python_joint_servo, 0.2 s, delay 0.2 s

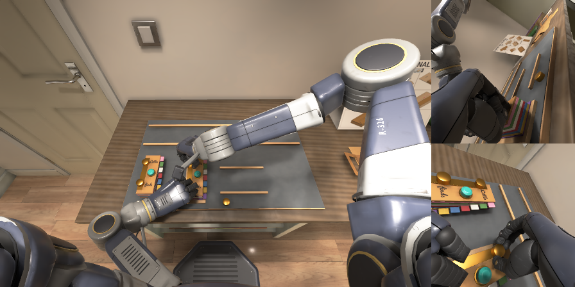R joints 8 99 -116 105 52 -44 74, 400 85 957, 0 0 -100, 70 72 0, 18, tips 15 31 124, 24 64 125, 6 63 125, -10 42 60, -21 41 54. L joints 72 -45 -22 127 58 -106 -119, 302 68 946, 53 -40 -74, -25 77 -59, 0, tips 21 -44 81, 17 -51 125, 6 -44 74, -10 -40 66, -22 -39 59. Torso joints 627. Base. Head 0 54. Camera 105 0 1479, 59 0 -81, 0 -100 0
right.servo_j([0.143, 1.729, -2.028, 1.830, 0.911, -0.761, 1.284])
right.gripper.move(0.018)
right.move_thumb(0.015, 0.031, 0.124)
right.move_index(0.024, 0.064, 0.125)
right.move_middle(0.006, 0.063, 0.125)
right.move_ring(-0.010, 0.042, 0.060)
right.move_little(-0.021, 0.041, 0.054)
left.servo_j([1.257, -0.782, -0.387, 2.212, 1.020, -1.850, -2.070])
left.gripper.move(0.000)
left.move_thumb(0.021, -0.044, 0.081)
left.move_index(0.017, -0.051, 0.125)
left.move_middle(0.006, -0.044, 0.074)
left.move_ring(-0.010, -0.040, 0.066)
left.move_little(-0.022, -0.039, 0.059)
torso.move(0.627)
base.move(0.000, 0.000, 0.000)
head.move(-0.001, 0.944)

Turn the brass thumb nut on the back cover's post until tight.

right.servo_j([-0.105, 1.629, -1.933, 1.743, 0.934, -1.421, 1.981])
right.gripper.move(0.000)
right.move_thumb(0.017, 0.048, 0.119)
right.move_index(0.023, 0.057, 0.123)
right.move_middle(0.006, 0.056, 0.122)
right.move_ring(-0.010, 0.043, 0.057)
right.move_little(-0.022, 0.042, 0.051)
left.servo_j([1.257, -0.782, -0.391, 2.207, 1.010, -1.843, -2.071])
left.move_thumb(0.022, -0.044, 0.081)
left.move_index(0.017, -0.051, 0.124)
left.move_middle(0.006, -0.043, 0.074)
left.move_ring(-0.010, -0.040, 0.067)
left.move_little(-0.022, -0.038, 0.060)
